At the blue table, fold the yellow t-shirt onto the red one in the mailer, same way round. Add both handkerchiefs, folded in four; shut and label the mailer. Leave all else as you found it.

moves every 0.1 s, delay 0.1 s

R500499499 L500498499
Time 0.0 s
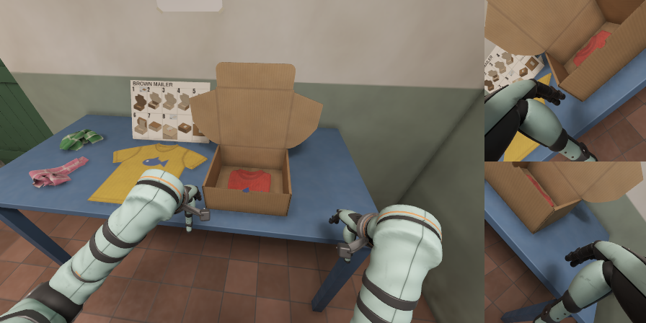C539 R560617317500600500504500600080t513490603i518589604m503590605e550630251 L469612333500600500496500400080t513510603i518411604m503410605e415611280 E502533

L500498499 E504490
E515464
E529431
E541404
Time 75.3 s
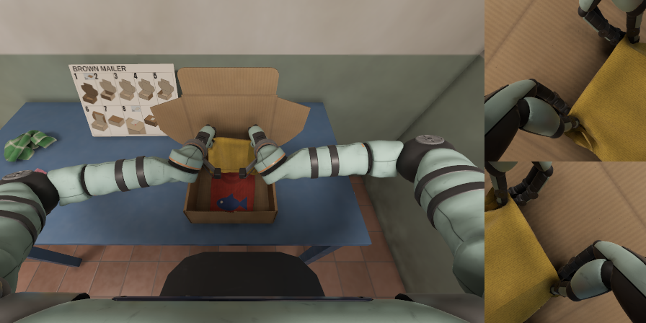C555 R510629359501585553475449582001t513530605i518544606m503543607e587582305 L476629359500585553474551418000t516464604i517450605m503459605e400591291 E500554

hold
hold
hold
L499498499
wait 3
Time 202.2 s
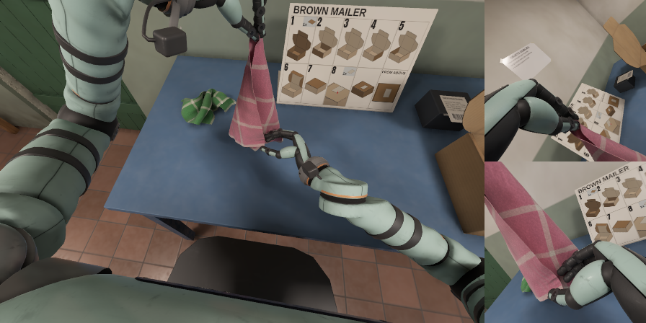C561 R514605320412533533535500594020t512523605i518556605m503556605e605609246 L506546330542587527427550453000t513466605i518460605m503460607e426578313 E509554

hold
hold
hold
hold
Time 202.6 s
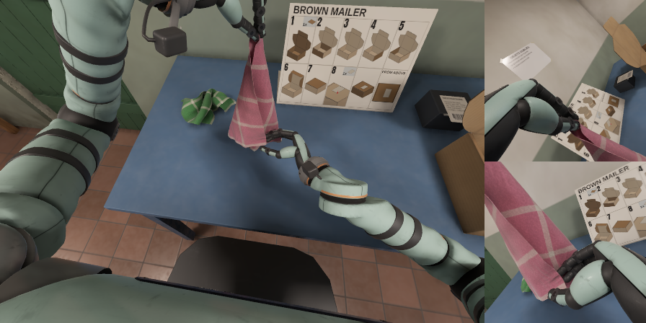C561 R514605320412533533535500594020t512523605i518556605m503556605e605609246 L506546330542587527427550453000t513466605i518460605m503460607e426578313 E509554

hold
hold
hold
hold
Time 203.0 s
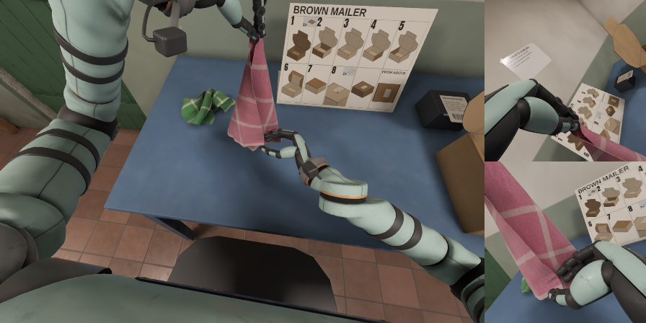C561 R514605320412533533535500594020t512523605i518556605m503556605e605609246 L506546330542587527427550453000t513466605i518460605m503460607e426578313 E509554

hold
hold
hold
hold
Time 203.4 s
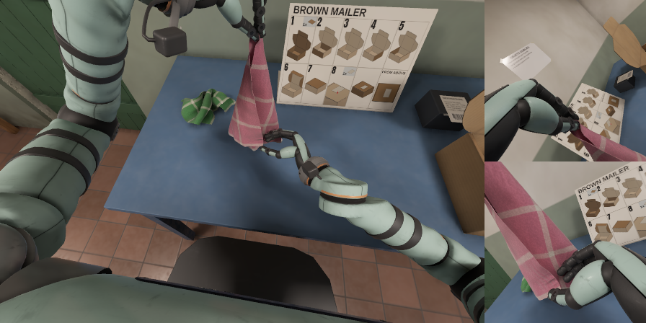C561 R514605320412533533535500594020t512523605i518556605m503556605e605609246 L506546330542587527427550453000t513466605i518460605m503460607e426578313 E509554

hold
hold
hold
hold
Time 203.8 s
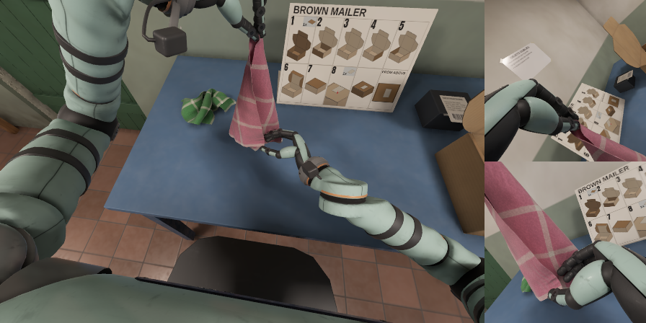C561 R514605320412533533535500594020t512523605i518556605m503556605e605609246 L506546330542587527427550453000t513466605i518460605m503460607e426578313 E509554

hold
hold
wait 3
R496499499
R492499499
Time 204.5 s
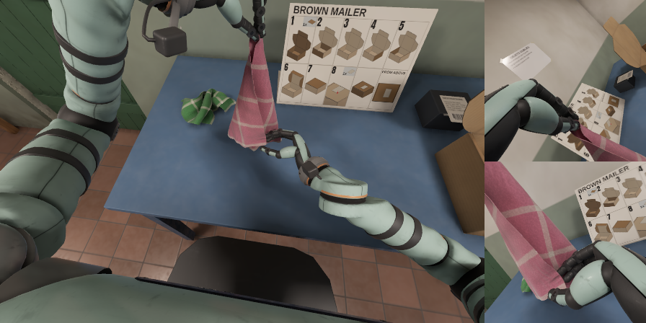C561 R514605320412533533535500594020t512523605i518556605m503556605e605609246 L506546330542587527427550453000t513466605i518460605m503460607e426578313 E509554

R491500500
R491500500e495501506
R492500499e495501506
R493499499
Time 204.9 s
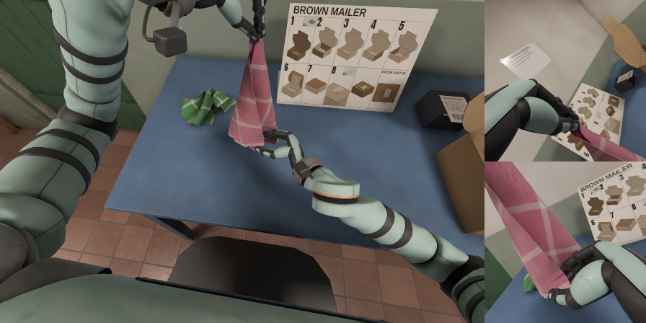C561 R510605320412533533535500594020t512523605i518556605m503556605e602611247 L506546330542587527427550453000t513466605i518460605m503460607e426578313 E509554

R495499499
hold
hold
hold
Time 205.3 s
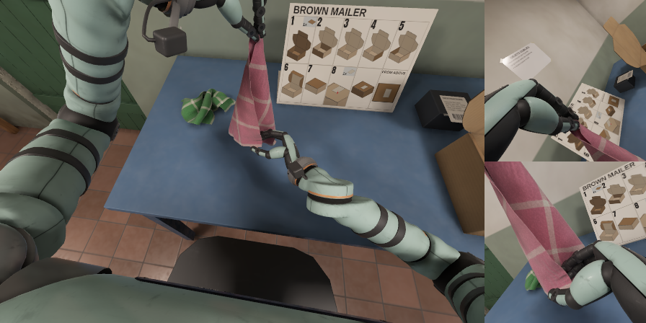C561 R508605320412533533535500594020t512523605i518556605m503556605e600612248 L506546330542587527427550453000t513466605i518460605m503460607e426578313 E509554

Rt500506500i500496500m500496500
hold
Ri500496500m500496500
Rt500505500i500496500m500495500
Rt500505500i500496500
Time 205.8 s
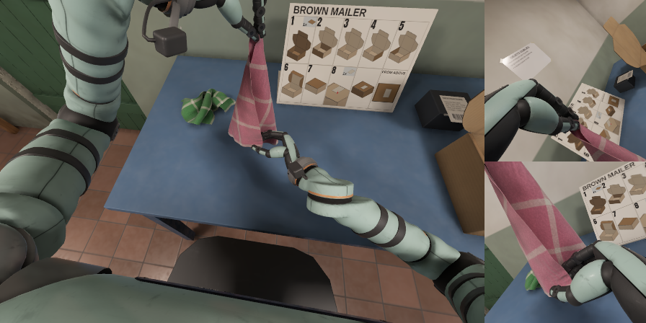C561 R508605320412533533535500594012t512528605i517553605m503552605e600612248 L506546330542587527427550453000t513466605i518460605m503460607e426578313 E509554

Ri500496500m500495500
Rt500505500i500495500m500495500
Rt500505500i500495500m500495500
Rt500505500i500495500m500495500
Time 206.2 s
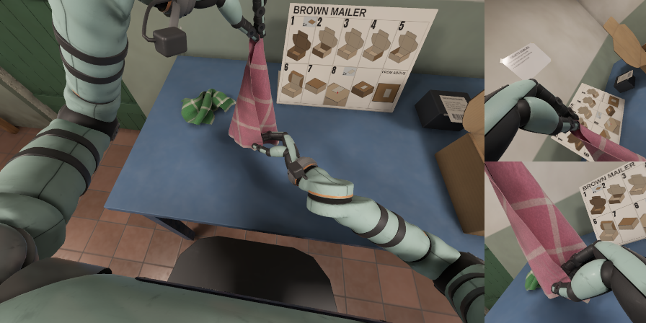C561 R508605320412533533535500594002t513533605i517548605m503547605e600612248 L506546330542587527427550453000t513466605i518460605m503460607e426578313 E509554

Rt500506500i500495500m500495500
Rt500507499i500494499m500494500
Rt500505499i500492498m500494499
Rt500509498m501495498
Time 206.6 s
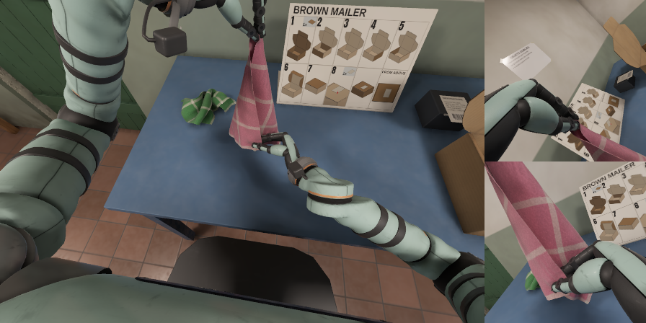C561 R508605320412533533535500594000t513534606i518546606m503544607e600612248 L506546330542587527427550453000t513466605i518460605m503460607e426578313 E509554

Rt501514496i499491497m501494497
Rt501519494i498489496m501493497
hold
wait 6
R500497501502498498500 L500499497500501501500
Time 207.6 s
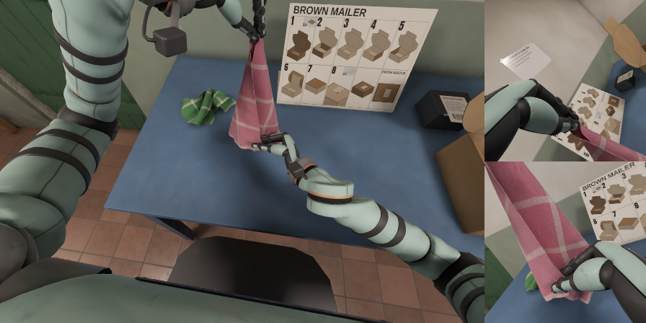C561 R508605320412533533535500594000t512533606i517543606m502542607e600612248 L506546330542587527427550453000t513466605i518460605m503460607e426578313 E509554

R500496504503496496500 L499500496500502501500e502502500
R500495506504494494500 L498500495501503502500e501502499
R501495508504493492500 L498501494501503503500
R500494508505492491500 L498501493500503503500
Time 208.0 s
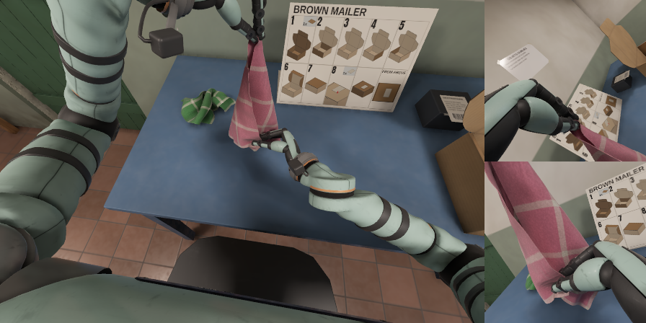C561 R508604321412537530530494595000t512533606i517543606m502542607e603608252 L505546329541587526425549455000t513466605i518460605m503460607e427578313 E509554

R500494508505492491500 L497501493500504503500
R500493508505492492500 L497501493501504503500
R500494508505492492500 L497501493501504504500
R500494508505492492500 L498501493500504504500
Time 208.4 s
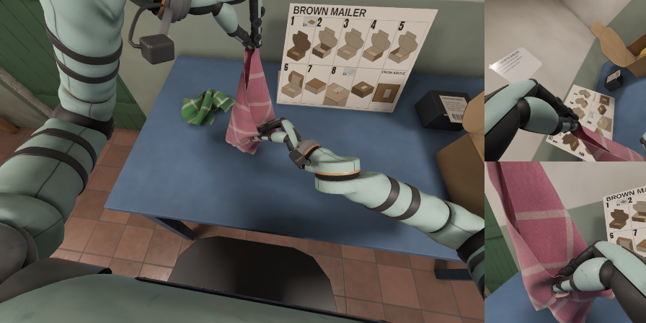C561 R509603325414546522517484597000t512534606i517543606m502542607e608599261 L504548327539589525421546460000t512466605i518460605m503460607e425577313 E509554

R500494508505492492500 L498501493500504503500
R500493508505492491500 L497501493501504503500
R500494508505492491500 L497501493501503503500
R499494508505492492500 L498501493500503503500
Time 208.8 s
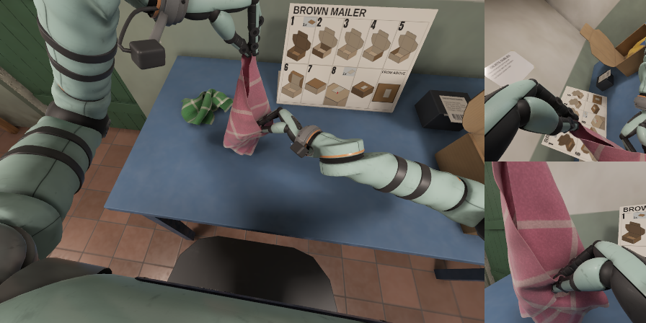C561 R509601329419556516502475597000t512534606i517543606m502542607e611588269 L503549324535591523416542465000t512466605i518460605m503460607e423576313 E509554

R500494508504492492500 L498501494500504503500
R500493507505492491500 L497501494500504503500
R500493507505492491500 L497501493501504503500
R499494508505492492500 L498501492501504503500e501500501
